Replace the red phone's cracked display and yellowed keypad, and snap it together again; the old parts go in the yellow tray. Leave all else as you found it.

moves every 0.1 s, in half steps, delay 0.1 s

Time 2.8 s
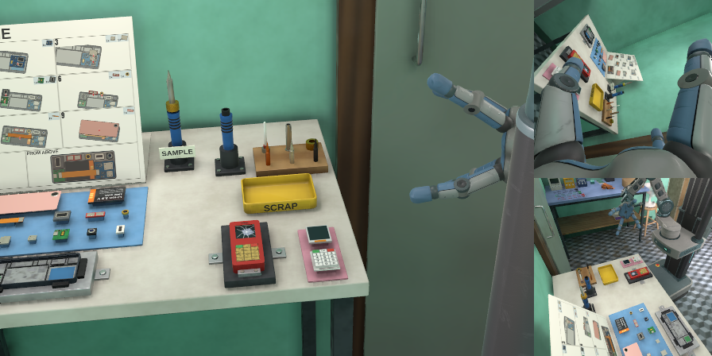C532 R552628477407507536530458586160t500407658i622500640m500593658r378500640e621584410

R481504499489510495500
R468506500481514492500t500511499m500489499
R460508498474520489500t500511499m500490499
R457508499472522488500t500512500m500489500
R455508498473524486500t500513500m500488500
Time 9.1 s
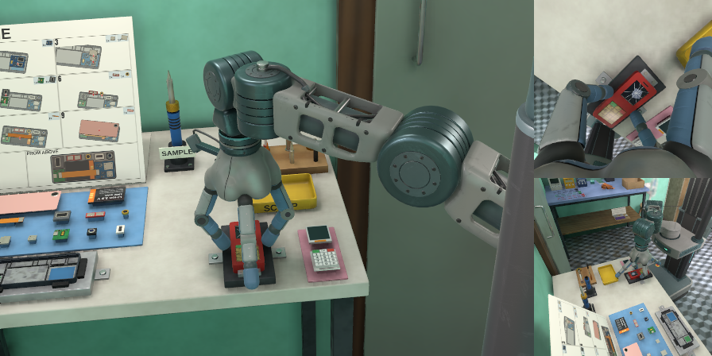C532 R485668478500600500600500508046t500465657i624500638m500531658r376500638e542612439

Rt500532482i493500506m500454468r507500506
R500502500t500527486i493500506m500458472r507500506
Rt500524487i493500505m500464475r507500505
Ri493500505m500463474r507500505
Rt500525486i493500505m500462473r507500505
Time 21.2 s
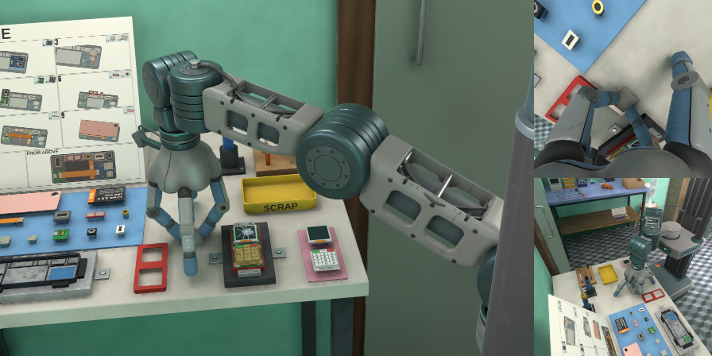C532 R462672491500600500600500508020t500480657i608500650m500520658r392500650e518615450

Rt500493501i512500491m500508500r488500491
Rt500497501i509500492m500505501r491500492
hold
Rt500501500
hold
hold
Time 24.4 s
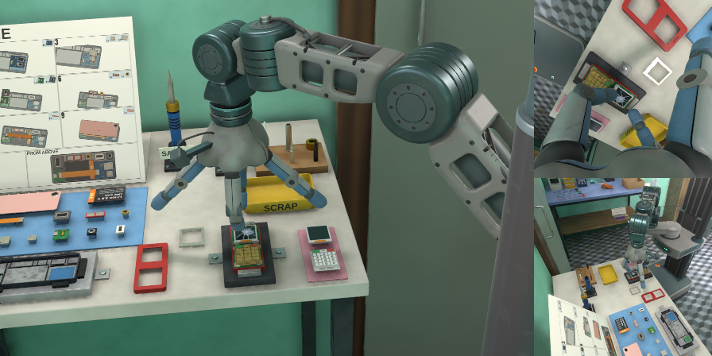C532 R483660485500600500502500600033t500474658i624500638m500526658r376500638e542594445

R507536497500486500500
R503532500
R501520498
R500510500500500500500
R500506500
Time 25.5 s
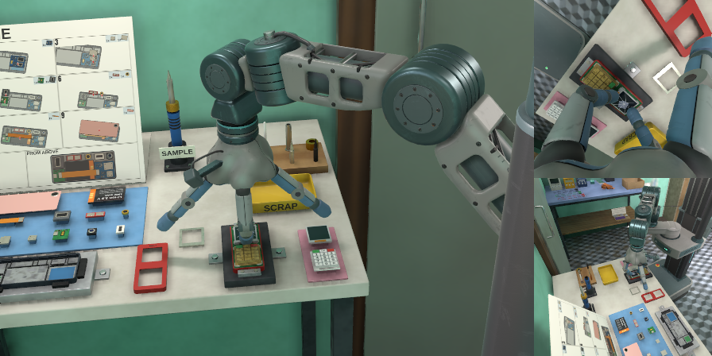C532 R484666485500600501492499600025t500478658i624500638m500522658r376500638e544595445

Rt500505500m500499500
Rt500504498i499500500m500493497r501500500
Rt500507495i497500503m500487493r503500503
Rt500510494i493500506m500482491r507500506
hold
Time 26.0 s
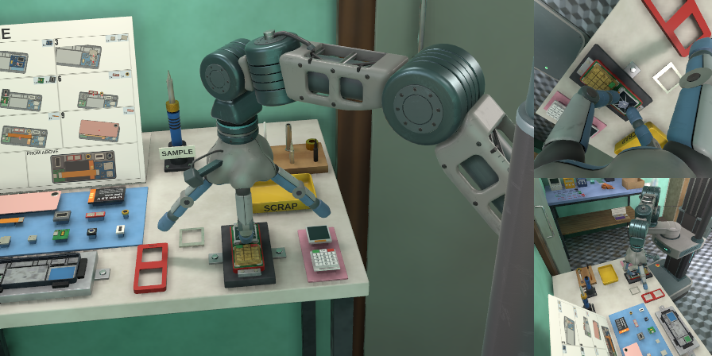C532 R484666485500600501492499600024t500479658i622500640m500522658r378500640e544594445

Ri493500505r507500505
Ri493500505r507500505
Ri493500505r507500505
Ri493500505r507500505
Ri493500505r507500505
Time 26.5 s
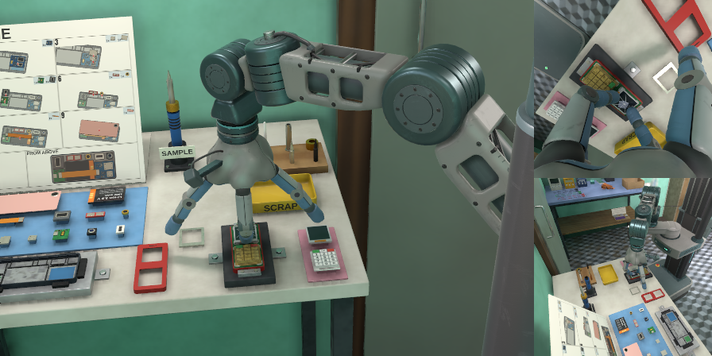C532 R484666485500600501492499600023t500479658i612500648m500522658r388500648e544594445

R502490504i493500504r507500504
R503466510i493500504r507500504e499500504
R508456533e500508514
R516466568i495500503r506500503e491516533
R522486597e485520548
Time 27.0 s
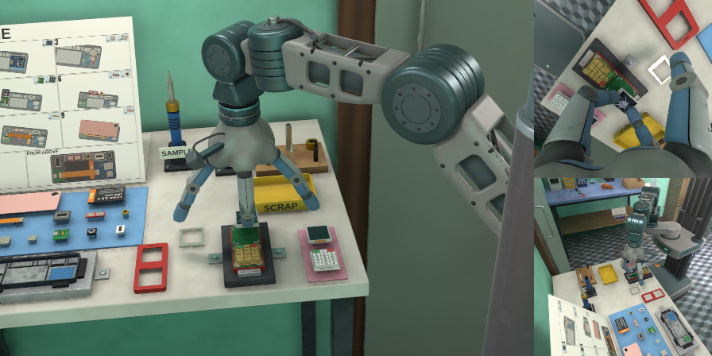C532 R485660489500600501492499600023t500479658i602500654m500522658r398500654e544595446

R527496607
R526500602
R523504592
R516512568
R509522539
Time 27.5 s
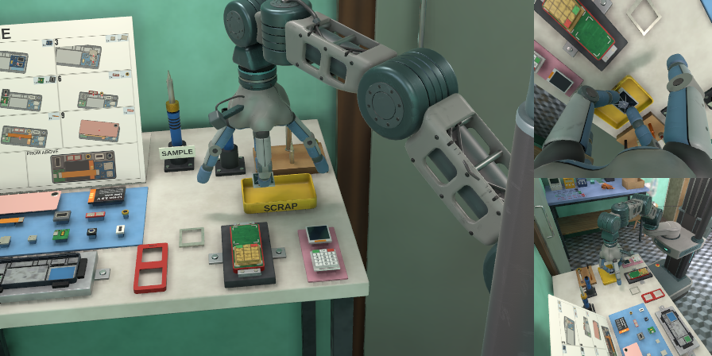C532 R492659515500600500492500600023t500479658i599500655m500522658r401500655e539601460

R504524515
R500520503
R500512500e502494497
R498508499e500492497
Re498494499
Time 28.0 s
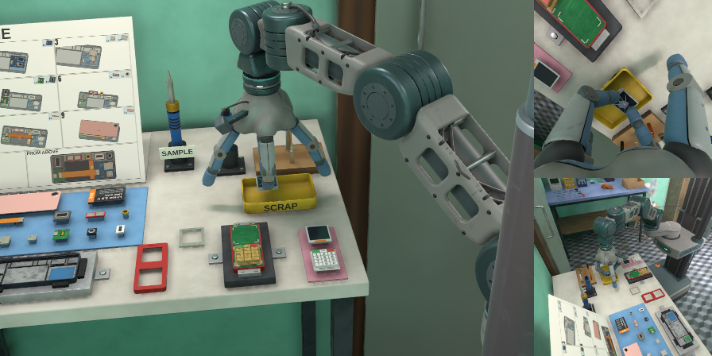C532 R493664518500600500492500600023t500479658i599500655m500522658r401500655e538603462

hold
hold
hold
R502514501
R502528504
R502530504
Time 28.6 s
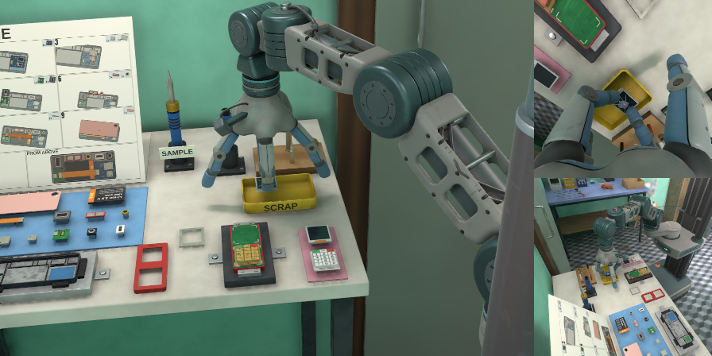C532 R493665518500600501492499600023t500479658i599500655m500522658r401500655e538602462

R502522501
R501514498
R500510500
R499506502
hold
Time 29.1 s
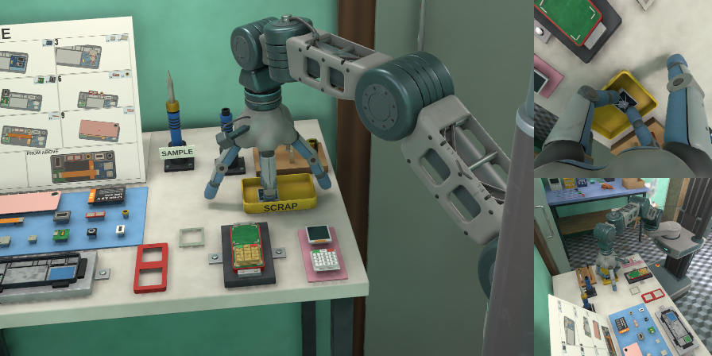C532 R493671519500600500492500600023t500479658i599500655m500522658r401500655e539603463

hold
Ri501500499r501500500
Rt500507496i507500496m500487493r494500497
Rt500501498i514500492m500496497r483500490
Rt500497500i517500489m500502499r481500488
Ri514500490m500503500r483500488
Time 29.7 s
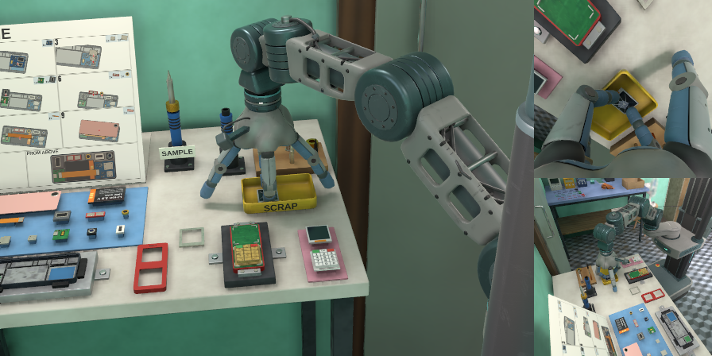C532 R493671519500600500492500600024t500478657i609500650m500521657r392500650e539604463

Rt500497501r488500490
Ri506500495
Rt500499500i506500495
hold
hold
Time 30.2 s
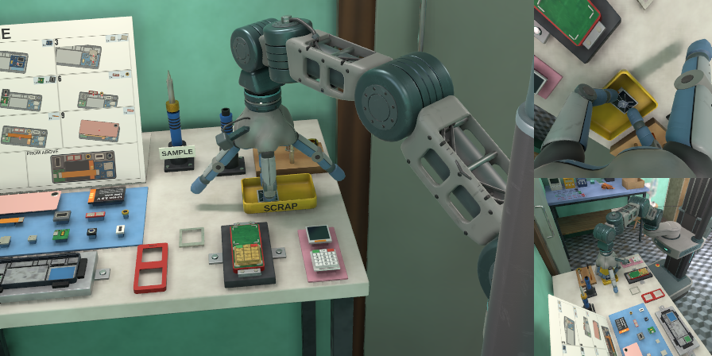C532 R493671519500600500492500600030t500475658i622500640m500524658r377500638e539604463

R500474500r499500500
R500450497
R498438482
R495446462
R489464433
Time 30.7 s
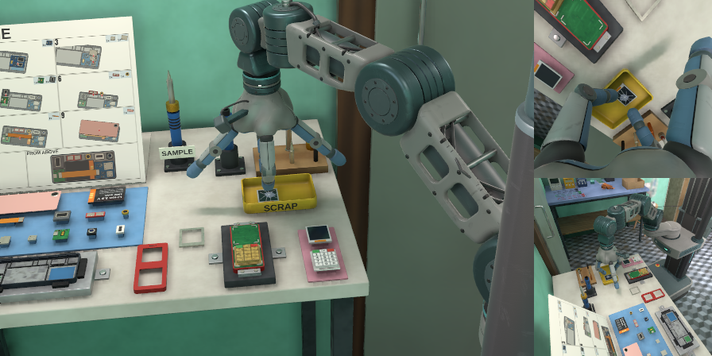C532 R492662516500600501492499600030t500475657i624500639m500524658r376500638e539601461

R484486408
R484498395
R485500394
R484498395
R484500395
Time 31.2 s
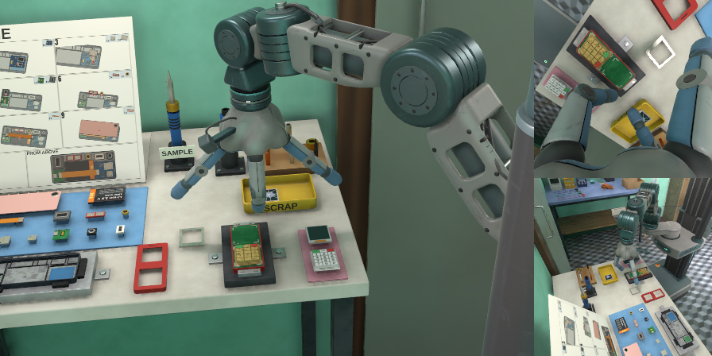C532 R489659492500600501492499600030t500475657i624500639m500524658r376500638e544591448

R485508401
R487516415
R491524447
R496530478
R501526496
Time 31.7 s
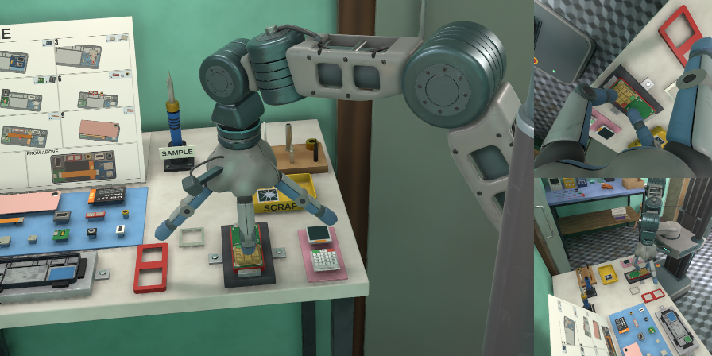C532 R485662472500600501492499600030t500475657i624500638m500524658r376500638e548585437

R500516500
R500508500
hold
R502502501
hold
hold
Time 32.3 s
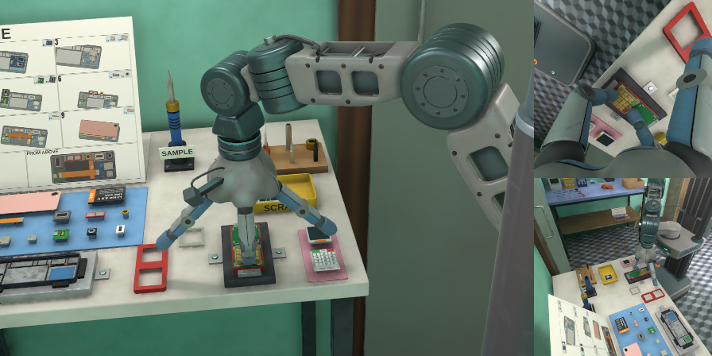C532 R485666471500600501492500600030t500475657i624500639m500524658r376500638e547586437

hold
Rt500505500m500495500
hold
Rt500505500m500495500
Rt500505500m500494500
Rt500505500m500494500
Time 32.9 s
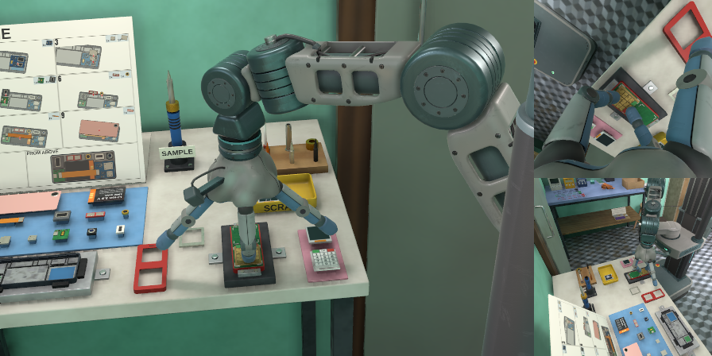C532 R485666472500600501492500600020t500480658i624500639m500520658r376500638e547586438

Rt500502499m500497498
Rt500506497i498500501m500491495r502500502
Rt500509494i495500505m500485491r506500505
Rt500511494i493500506m500483491r507500506
Ri493500505r507500506
Rt500511495i493500505r507500505
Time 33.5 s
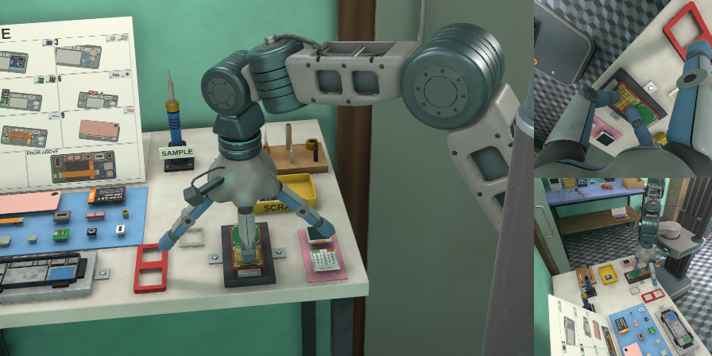C532 R485666472500600501492500600020t500480658i620500642m500519658r380500642e547586438

Ri493500505r507500505
Ri493500505r507500505
R500498500i493500505r507500505
R502480504i493500504r507500505
R505460513i493500504
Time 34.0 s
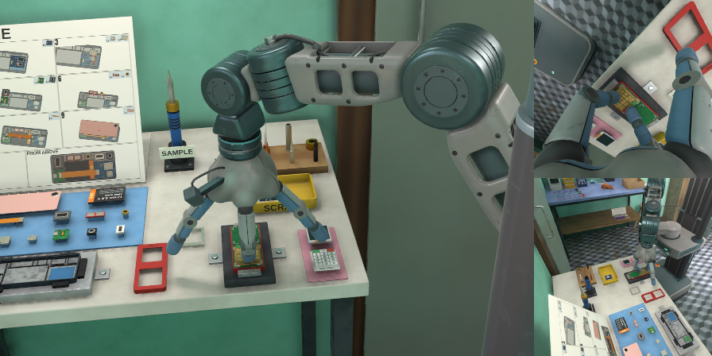C532 R485665471500600501492499600020t500480658i609500650m500519658r391500650e547586437

R514460542i494500503r502500501
R525474572i494500503r498500498e504516530
R533490592
R538498598i496500502r502500501
R535500599r506500503
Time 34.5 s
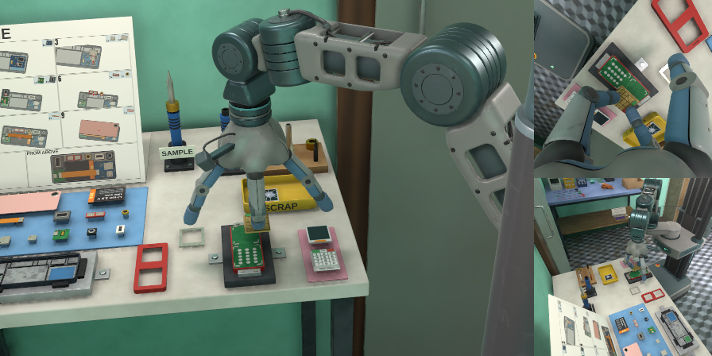C532 R490658485500600500492500600020t500480658i600500655m500519658r393500651e548588443

R535500599
R535500599
R535502596r505500502
R530504582
R524508563
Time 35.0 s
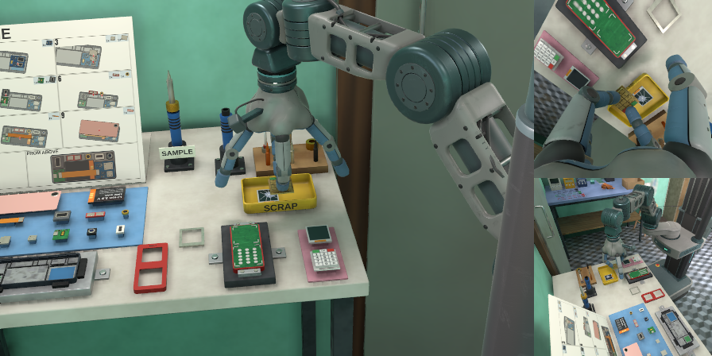C532 R500658510500600500492500600020t500480658i598500656m500519658r400500654e547594456

R513516536
R506522516
R500520503
R500512500
R500506500
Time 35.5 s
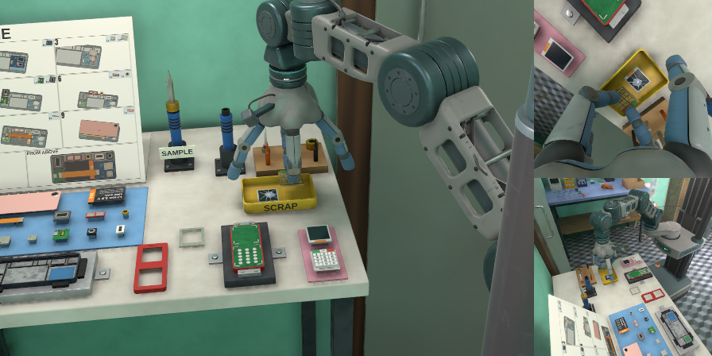C532 R503662520500600500492500600020t500480658i598500656m500519658r402500655e546598461

R500504500
hold
hold
hold
R498514499
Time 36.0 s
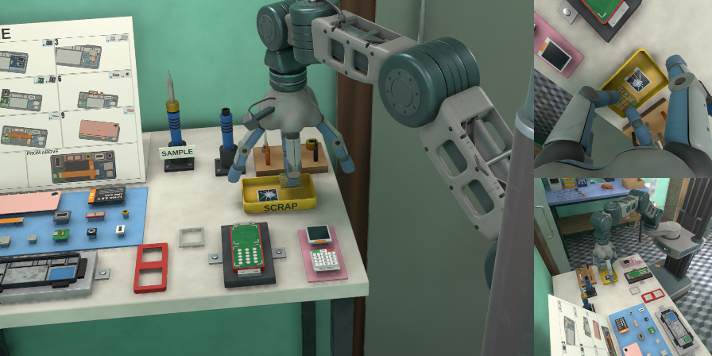C532 R503663520500600500492500600020t500480658i598500656m500519658r402500655e546598461

R497528498
R498530499
R500522500
R500516500
R500510500
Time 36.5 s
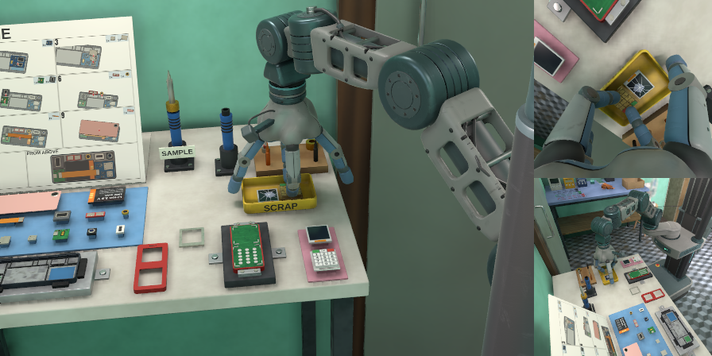C532 R503669519500600500492500600020t500480658i598500656m500519658r402500655e546599461

R500506500
hold
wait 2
Rt500510495i502500499m500485492r498500499
Rt500505498i512500493m500492496r489500494
Rt500499500i519500488m500500499r480500488
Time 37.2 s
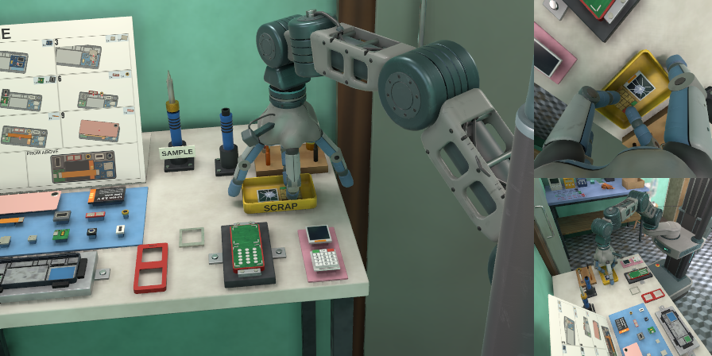C532 R503670519500600500492500600020t500480657i598500656m500519658r402500655e546599462

Rt500497500i523500484m500503500r481500488
Rr487500491
Rr490500492
Rm500501500
hold
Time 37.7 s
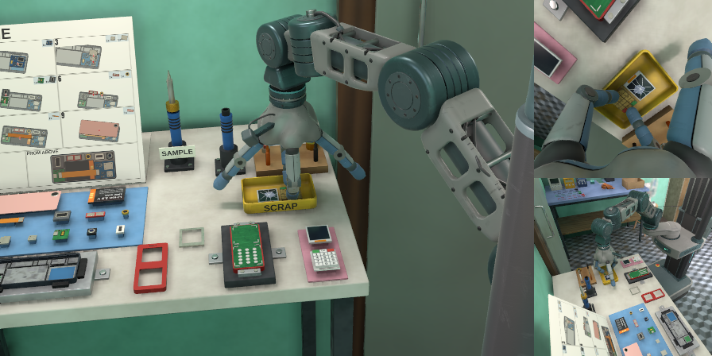C532 R503670519500600500492500600025t500478657i622500640m500522658r381500643e546599462

hold
hold
R501472498t500496500m500504500e503502500
R503448492e505492493
R510442468
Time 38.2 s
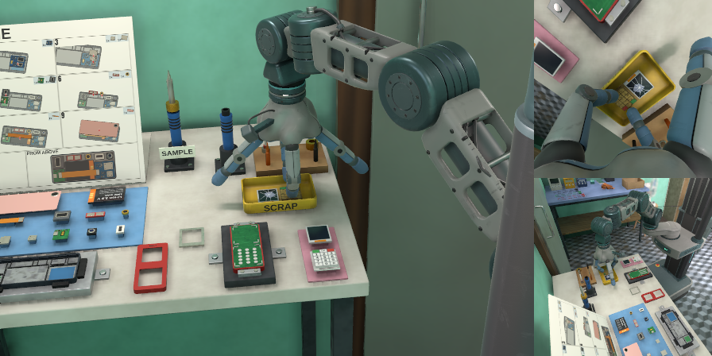C532 R503667519500600501492499600029t500475657i624500638m500524658r376500638e546600462

R517456441m500502500
R527474414
R533490398
R534500389
R531504397
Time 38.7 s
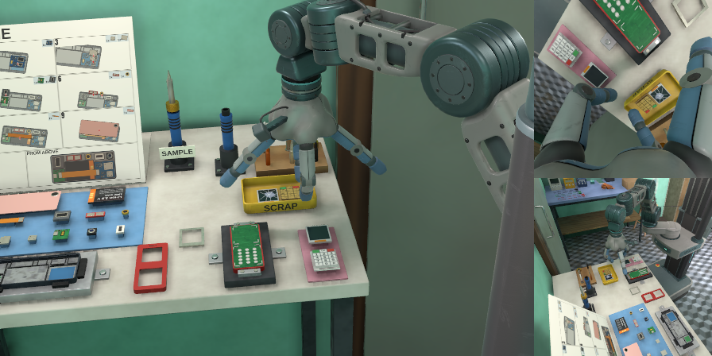C532 R509659500500600501492499600034t500474657i624500638m500526658r376500638e556589449

R523518426
R512530459
R503530485
R501520496
R502510501
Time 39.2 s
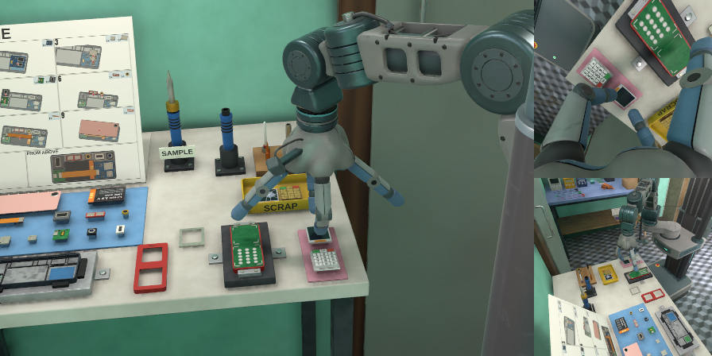C532 R513664486500600501492499600034t500474657i624500638m500526658r376500638e565583438

R502506501
hold
hold
hold
R499510502
R502518501
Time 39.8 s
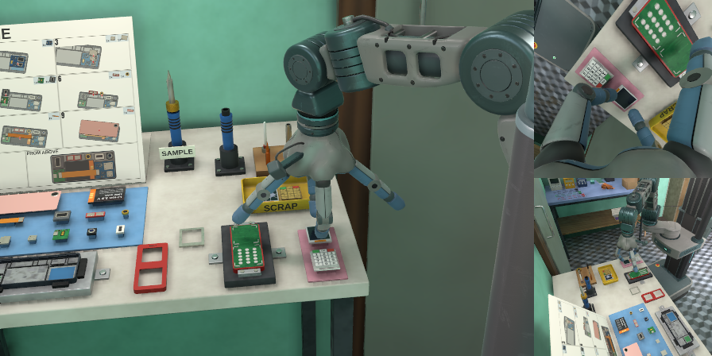C532 R513666486500600501492500600034t500474657i624500638m500526658r376500638e564583439

R502518501
R500512500
hold
R500504500
hold
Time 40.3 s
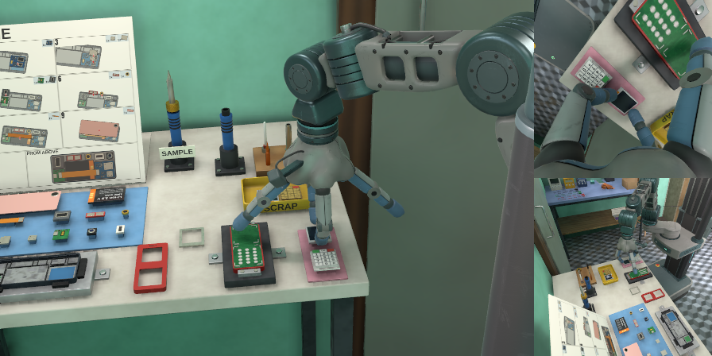C532 R513669487500600500492500600034t500474657i624500638m500526658r376500638e564584440

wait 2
Rt500505500m500495500
hold
Rt500505500m500495500
Rt500505500m500494500
Rt500505500m500494500
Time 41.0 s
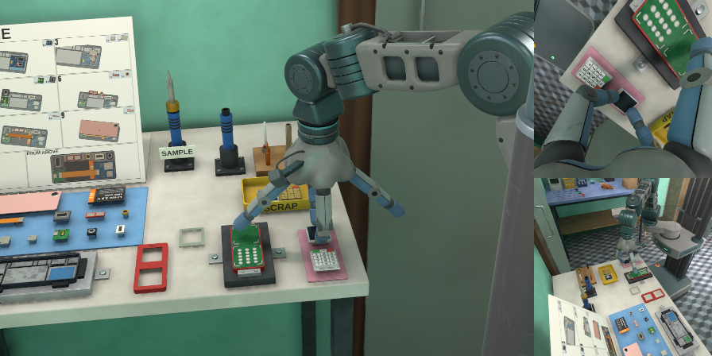C532 R513669486500600501492500600025t500478658i624500638m500522658r376500638e564584439

Rt500502499m500496498
Rt500506497i497500503m500491495r503500503
Rt500509495i493500506m500485492r507500506
Rt500511494m500483491
Ri493500505r507500505
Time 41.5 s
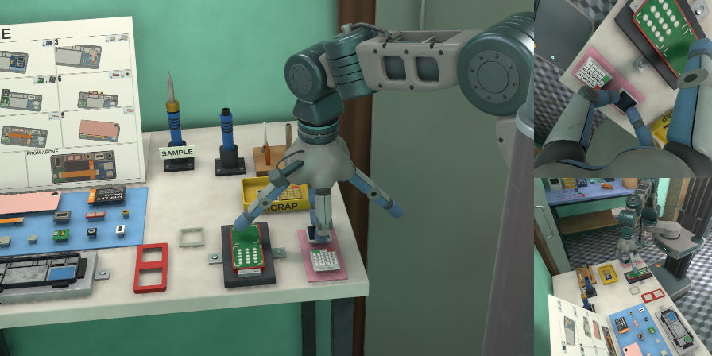C532 R513669486500600501492500600024t500479658i621500641m500522658r379500641e564584439

Ri493500505r507500505
Ri493500505r507500505
Ri493500505r507500505
R500498500i493500505r507500505
R498476499i493500504r507500504
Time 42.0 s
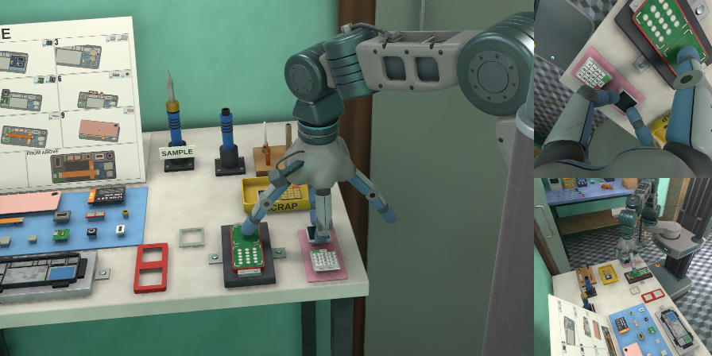C532 R513669486500600501492499600024t500479657i610500649m500522658r389500649e564584439

R491454499i493500504m500483492r507500504
R467450498
R438462498i495500503r505500502
R411480493
R401494494i497500501r504500502e430530519
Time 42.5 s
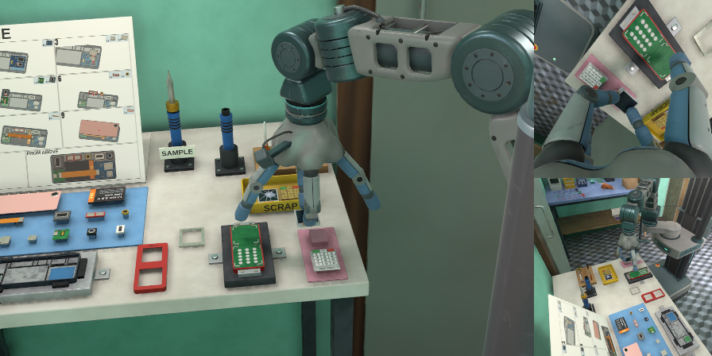C532 R506660486500600500492500600024t500479657i601500654m500522658r398500654e560583440

R406504494e427532519
R420510495
R449518496i499500500
R477524498
R494520501
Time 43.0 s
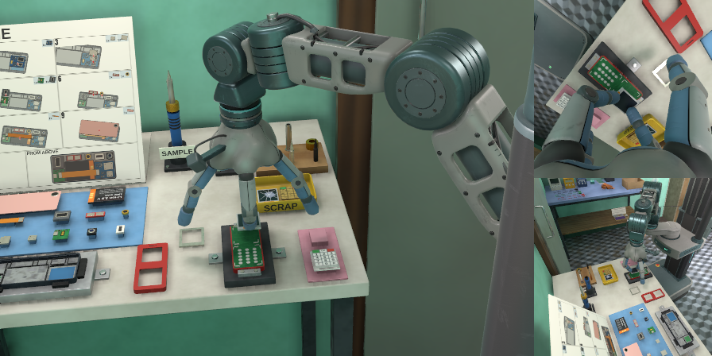C532 R485661485501600500492500600024t500479657i598500655m500522658r402500656e544590444

R498516499
hold
R502504501
hold
hold
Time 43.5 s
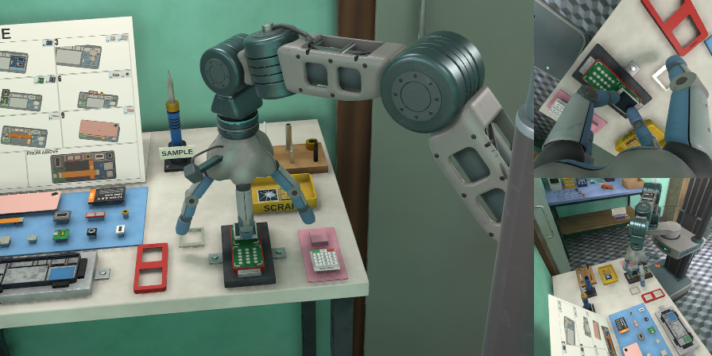C532 R484665485500600500492500600024t500479657i597500655m500522658r402500656e543590444

R500500500
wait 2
R501502498
R500502497499500502500
R500504497
R500506500
R500508500
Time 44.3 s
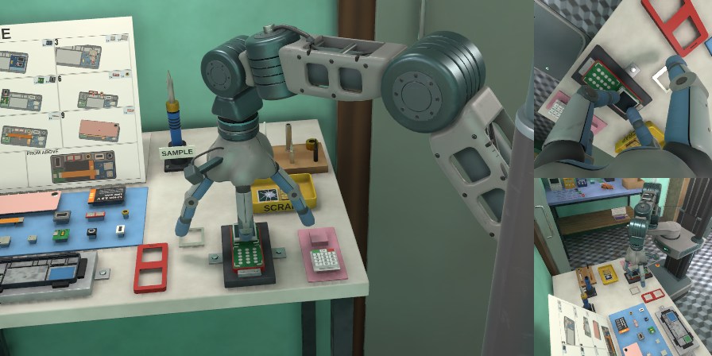C532 R484665484500600500492500600024t500479657i597500655m500522658r402500656e544590444

R500506500
R500504500
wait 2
R500502500t500509496i502500499m500485492r498500499
R500500500t500503498i511500494m500493496r487500493
Rt500496500i520500488m500502499r481500488
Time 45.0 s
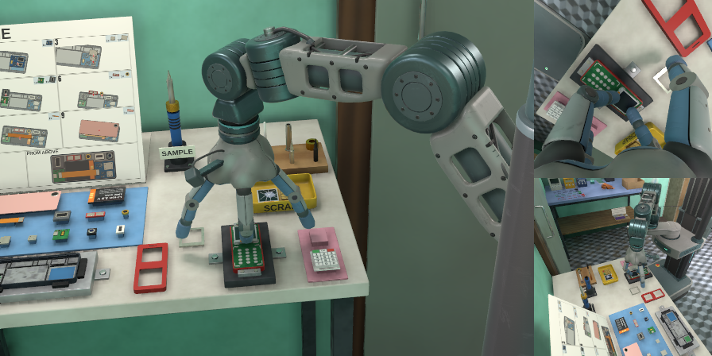C532 R484666484500600500492500600024t500479657i598500655m500522658r402500656e544591444

Rt500493501m500505500r483500489
Rt500493501i513500491m500506500r486500490
Ri510500492r489500491
Rt500499500m500502500r493500494
hold
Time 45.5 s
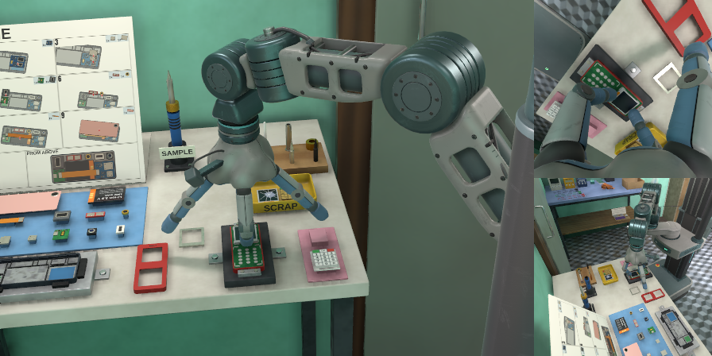C532 R484666484500600500492500600036t500472658i619500642m500527657r379500641e543591444

Ri502500498
R503486500t500502499m500497499
R508464496t500506498i497500502m500492497r502500501
R526458487t500502499i501500500m500498499r500500499
R557470472t500504499i498500502m500494498r502500502
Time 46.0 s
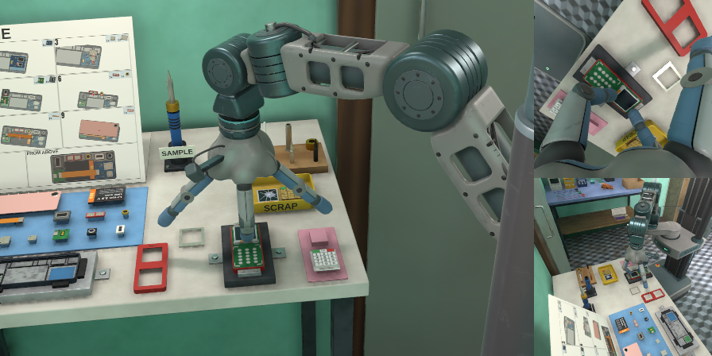C532 R485663484500600500492500600031t500474657i623500639m500525656r377500639e544589444

R584486461t500497501i502500499m500503501r498500499
R594494454t500501500i499500501m500498500r501500501
R593500456t500505498i495500504m500492497r505500504
R586502458t500509497i493500506m500488495r507500506
R568510467t500497501i502500498m500504502r497500498
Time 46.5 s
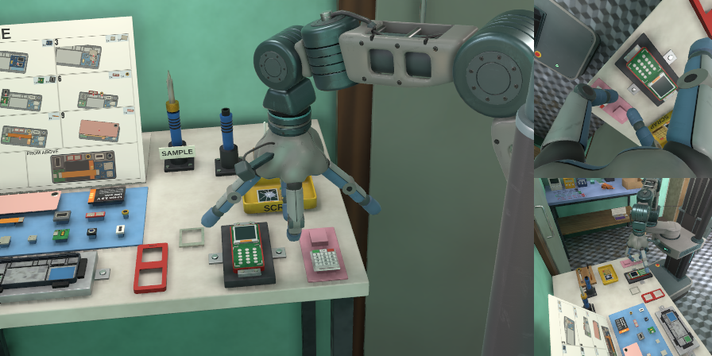C532 R502659476499600501492499600027t500476656i623500639m500522656r377500639e563581434

R538522481t500495503
R516526492
R504520498
R500510500
R499506502
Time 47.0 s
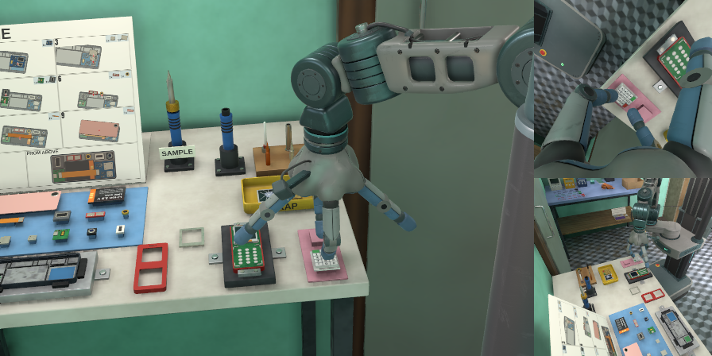C532 R514664470500600500492500600029t500476658i624500638m500524657r376500638e571579430

hold
hold
hold
R500510500
R500520503
R500518503
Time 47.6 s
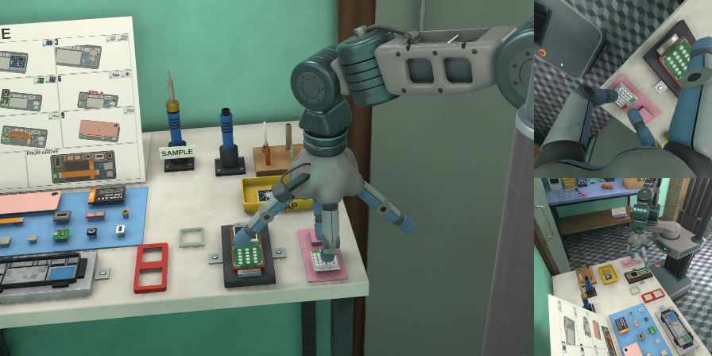C532 R514665470500600500492500600030t500476658i624500638m500524657r376500638e571579430

R502512501
R500506500
R500504500
hold
hold
